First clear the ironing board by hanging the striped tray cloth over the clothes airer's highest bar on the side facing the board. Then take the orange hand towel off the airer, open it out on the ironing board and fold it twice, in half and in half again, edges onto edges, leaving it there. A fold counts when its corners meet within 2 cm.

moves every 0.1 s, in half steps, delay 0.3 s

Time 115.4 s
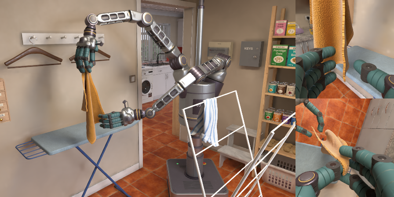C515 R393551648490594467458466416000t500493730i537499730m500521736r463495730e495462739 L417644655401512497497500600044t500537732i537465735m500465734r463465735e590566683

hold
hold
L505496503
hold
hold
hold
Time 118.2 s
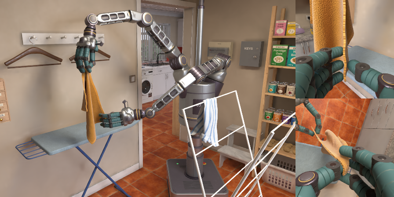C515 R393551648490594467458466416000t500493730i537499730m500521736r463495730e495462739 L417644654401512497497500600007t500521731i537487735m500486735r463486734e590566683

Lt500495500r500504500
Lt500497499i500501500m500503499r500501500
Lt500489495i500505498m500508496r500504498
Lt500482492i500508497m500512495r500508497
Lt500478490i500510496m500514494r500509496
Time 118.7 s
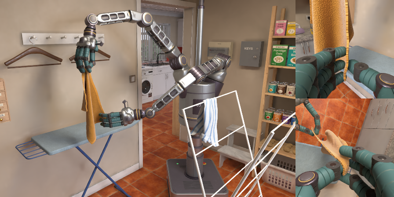C515 R393551648490594467458466416000t500493730i537499730m500521736r463495730e495462739 L417644654401512497497500600001t500519733i537495735m500490736r463494735e590566683

hold
Lt500481491
Li500502499
hold
hold
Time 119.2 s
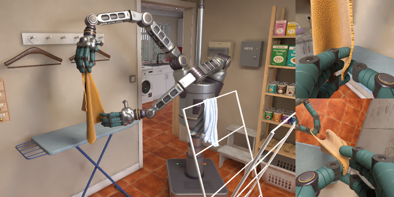C515 R393551648490594467458466416000t500493730i537499730m500521736r463495730e495462739 L417644654401512497496500600000t500515732i537504731m500488736r463503730e590566683

hold
hold
hold
hold
hold
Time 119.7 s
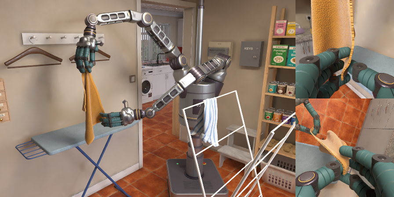C515 R393551648490594467458466416000t500493730i537499730m500521736r463495730e495462739 L417644654401512497496500600000t500515732i537504731m500488736r463503730e590566683

hold
hold
hold
hold
hold
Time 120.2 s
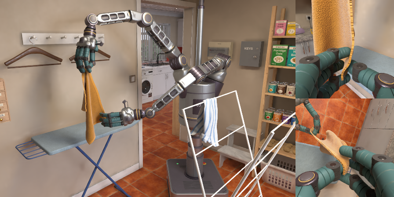C515 R393551648490594467458466416000t500493730i537499730m500521736r463495730e495462739 L417644654401512497496500600000t500515732i537504731m500488736r463503730e590566683

hold
hold
hold
hold
hold
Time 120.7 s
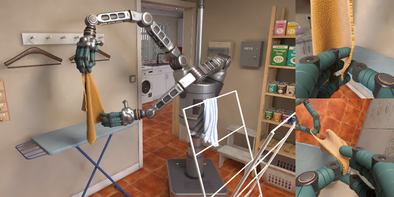C515 R393551648490594467458466416000t500493730i537499730m500521736r463495730e495462739 L417644654401512497496500600000t500515732i537504731m500488736r463503730e590566683

hold
hold
hold
hold
hold
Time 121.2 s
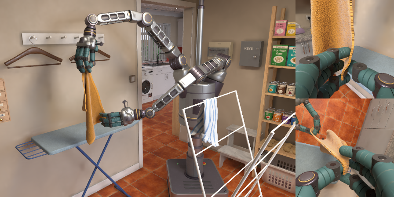C515 R393551648490594467458466416000t500493730i537499730m500521736r463495730e495462739 L417644654401512497496500600000t500515732i537504731m500488736r463503730e590566683

hold
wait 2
R499496514501502502500 L506492508497502500500
R493496529 L509488511496502498500
R487496550500502503500 L514484514493502495500
R481498565500504503500 L517480520492502494500
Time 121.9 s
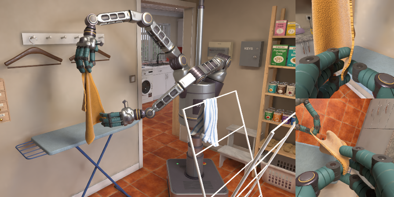C515 R393551648490594467458466416000t500493730i537499730m500521736r463495730e496462739 L417644655401512497497500600000t500515732i537504731m500488736r463503730e590566683

R474498581503504503500 L520476525490504490500
R470500589503506503500 L521474529488506489500
R467504595503506503500 L522472526488506489500
R470506595503506503500 L521472529487506487500
R471510597504508505500 L519466529486506486500
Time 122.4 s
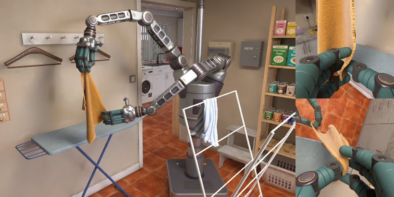C515 R387552663487594469456467417000t500493730i537499730m500521736r463495730e497459746 L421641659402518497499507600000t500515731i537505731m500488736r463503730e594554679

R469512595505508506500 L519462529484508484500
R471514594505508506500 L517460530483508483500
R472518595507508505500 L517462527482508481500
R474522594505510506500 L513458531482508481500
R474526594505510506500 L514458530481508480500
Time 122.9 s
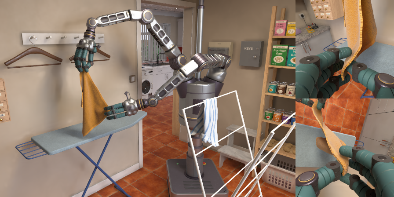C515 R378556687481594472452466419000t500493730i537499730m500521736r463495730e498456754 L426635665404529499505520598000t500515731i537505731m500487736r463503730e595535680

R477528592506510508500 L511456532479508481500
R480532592506510508500 L508454535478510479500e480424548
R481536591506512508500 L506456536478510477500e478430552
R480538589506512508500 L505454535477508478500e481434552
R482540588506512508500 L505456537477508478500
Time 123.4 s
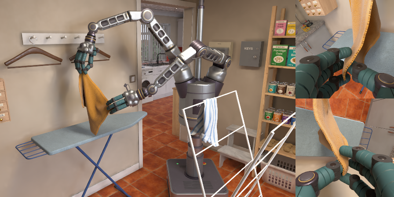C515 R371563709475594477448467422000t500493730i537499730m500521736r463495730e499454758 L429626671409542499514533593000t500515731i537505731m500487736r463503730e592516686

R486542587506512508500 L501454538477508478500
R490548586506512508500 L497454541475508476500
R491550583506512508500 L497454544475508476500
R491552583506512508500 L496454545475508476500
R492554582508512509500 L494456546475508476500
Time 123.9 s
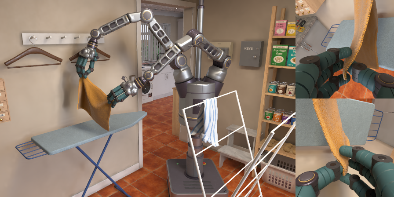C515 R364576734467593485441467426000t500493730i537499730m500521736r463495730e498454762 L430616680420560495530548582000t500514731i537505731m500487736r463503730e588494703

R495556579508512509500 L489458550474508478500
R497558575506512508500 L489460550475508479500
R498552569505510506500 L488462549479508481500e472504539
R500544560505510506500 L492468540482506484500e473510533
R502530543 L496476529485504489500e473512527
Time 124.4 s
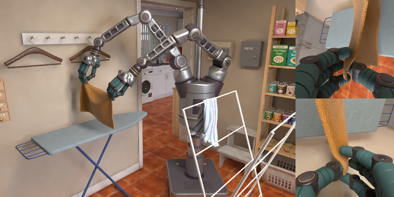C515 R361591755459591493436466431000t500493730i537499730m500521736r463495730e495456763 L428606691433573485547557567000t500514731i537505731m500487736r463503730e584487715

R503518529503504503500 L497482521491502492500
R501506517504504502500 L500488510495502497500
R502500506503502500500
hold
L504496502500500500500
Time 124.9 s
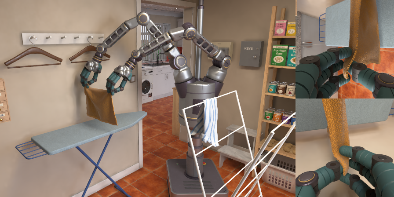C515 R360601767455589498434465434000t500493730i537499730m500521736r463495730e492458764 L426601699442578478557558558000t500514731i537505731m500487736r463503730e580486722

hold
R503496503 L503496503
hold
hold
hold
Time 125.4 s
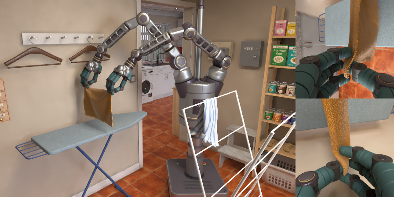C515 R360601767455589499433466434000t500493730i537499730m500521736r463495730e492459763 L426601699442578478558559557000t500514731i537505731m500487736r463503730e580486722

hold
hold
hold
hold
hold
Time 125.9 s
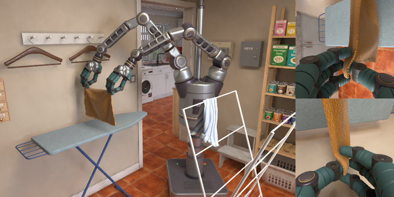C515 R360601767455589499433466434000t500493730i537499730m500521736r463495730e492459763 L426601699442578478558559557000t500514731i537505731m500487736r463503730e580486722

hold
hold
hold
hold
hold
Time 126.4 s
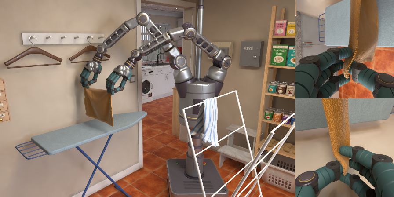C515 R360601767455589499433466434000t500493730i537499730m500521736r463495730e492459763 L426601699442578478558559557000t500514731i537505731m500487736r463503730e580486722

hold
hold
hold
hold
hold
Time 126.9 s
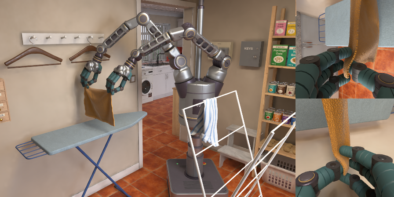C515 R360601767455589499433466434000t500493730i537499730m500521736r463495730e492459763 L426601699442578478558559557000t500514731i537505731m500487736r463503730e580486722

hold
hold
hold
hold
hold
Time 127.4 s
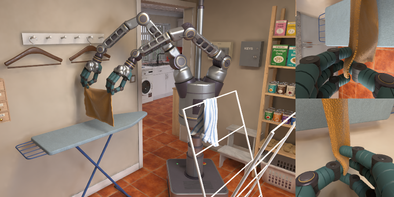C515 R360601767455589499433466434000t500493730i537499730m500521736r463495730e492459763 L426601699442578478558559557000t500514731i537505731m500487736r463503730e580486722

hold
hold
hold
hold
hold
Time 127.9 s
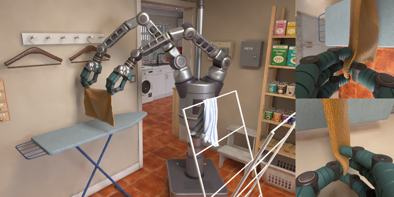C515 R360601767455589499433466434000t500493730i537499730m500521736r463495730e492459763 L426601699442578478558559557000t500514731i537505731m500487736r463503730e580486722

hold
hold
hold
hold
hold
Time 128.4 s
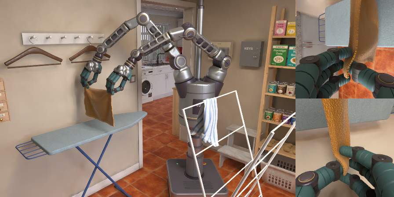C515 R360601767455589499433466434000t500493730i537499730m500521736r463495730e492459763 L426601699442578478558559557000t500514731i537505731m500487736r463503730e580486722

Le493518488
Le497526474
Le498532466
Le501536463
Le499538462
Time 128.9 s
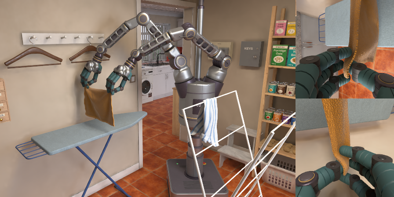C515 R360601767455589499433466434000t500493730i537499730m500521736r463495730e492459763 L426601699442578478558559557000t500514731i537505731m500487736r463503730e581487719

R501502504 L501502504
R496512508 L496512508e487532487
R494528515499500498500 L494528515502500499500
R491538520500500497500 L493540516
R495544522 L496544524
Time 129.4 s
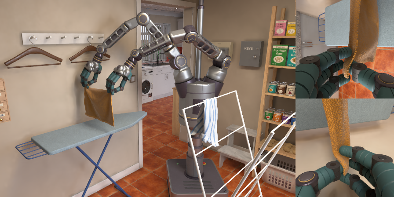C515 R360602767455590499433466434000t500493730i537499730m500521736r463495730e491460763 L426601699442578478558559557000t500514731i537505731m500487736r463503730e581493713

R505546525499500498500 L506546526502500499500
R518544532499498498500 L520544530
R529542538500498497500 L529542535502500499500
R536540540500500497500 L537542539502500499500
R537542539499500496500 L539540538503500497500
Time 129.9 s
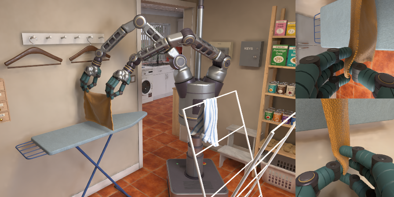C515 R359612771458591499432468434000t500493730i537499730m500521736r463495730e485465764 L424612703443580479558557558000t500514731i537505731m500487736r463503730e578497714

R537542539499498496500 L539542538e492508506
R537544539499498496500 L539544538502502496500e489510506
R537544539499500496500 L539546538503502495500
R537544539499500496500 L537544539505500496500
R539544541498498494500 L542548541503500495500
